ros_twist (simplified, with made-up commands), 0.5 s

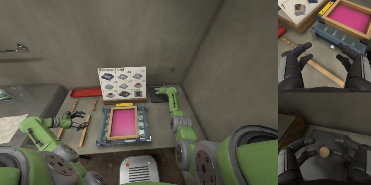R 744 -265 87, 74 20 -64, 25 -97 -1, 42, tips 18 -29 131, 18 29 130, -18 29 131, -18 -29 130. L 416 377 170, 35 -61 -71, -86 -50 0, 70, tips 19 43 147, 18 -43 146, -18 -43 146, -18 43 146. Base. Camera 109 -5 833, 63 -5 -78, -8 -100 0

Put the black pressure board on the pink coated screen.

right_twist: {linear: {x: 0.010, y: 0.005, z: -0.072}, angular: {x: -0.01, y: -0.01, z: -0.01}}
right_gripper: {position: 0.042}
right_thumb: {thumb_x: 0.000, thumb_y: 0.000, thumb_z: 0.000}
right_index: {index_x: 0.000, index_y: 0.000, index_z: 0.000}
right_middle: {middle_x: 0.000, middle_y: 0.000, middle_z: 0.000}
right_ring: {ring_x: 0.000, ring_y: 0.000, ring_z: 0.000}
left_twist: {linear: {x: 0.000, y: 0.000, z: 0.000}, angular: {x: 0.00, y: 0.00, z: 0.00}}
left_gripper: {position: 0.070}
left_thumb: {thumb_x: 0.000, thumb_y: 0.000, thumb_z: 0.000}
left_index: {index_x: 0.000, index_y: 0.000, index_z: 0.000}
left_middle: {middle_x: 0.000, middle_y: 0.000, middle_z: 0.000}
left_ring: {ring_x: 0.000, ring_y: 0.000, ring_z: 0.000}
cmd_vel: {linear: {x: 0.000, y: 0.000}, angular: {z: 0.000}}
